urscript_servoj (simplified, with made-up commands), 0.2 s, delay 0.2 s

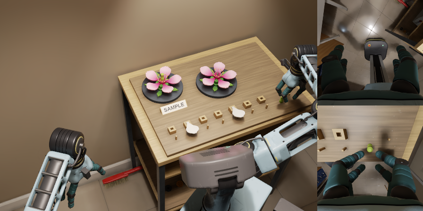R joints 54 135 -75 83 -64 82 -111, 106 -702 79, 0 -1 -100, -50 -87 0, 24, tips 18 -20 131, 19 20 131, -19 20 131, -19 -20 131. L joints 115 35 -86 98 -67 104 -23, 426 108 188, 0 0 -100, 0 -100 0, 112, tips 19 66 131, 19 -66 131, -19 -66 131, -19 66 131. Torso joints 572. Base. Camera -63 353 1132, 40 -51 -76, -79 -61 -1
right: servoj([0.9377, 2.3618, -1.3075, 1.4471, -1.1113, 1.4242, -1.9328])
right: rq_move(201)
right: set_thumb([0.018, -0.020, 0.131])
right: set_index([0.019, 0.020, 0.131])
right: set_middle([-0.019, 0.020, 0.131])
right: set_ring([-0.019, -0.020, 0.131])
left: servoj([2.0062, 0.6048, -1.5065, 1.7159, -1.1610, 1.8181, -0.3963])
left: rq_move(0)
left: set_thumb([0.019, 0.066, 0.131])
left: set_index([0.019, -0.066, 0.131])
left: set_middle([-0.019, -0.066, 0.131])
left: set_ring([-0.019, 0.066, 0.131])
set_torso([0.572])
set_base([0.000, 0.000, 0.0000])

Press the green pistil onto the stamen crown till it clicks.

right: servoj([0.9546, 2.3310, -1.3783, 1.4527, -1.1217, 1.3652, -1.9301])
right: set_index([0.019, 0.019, 0.131])
right: set_ring([-0.019, -0.019, 0.131])
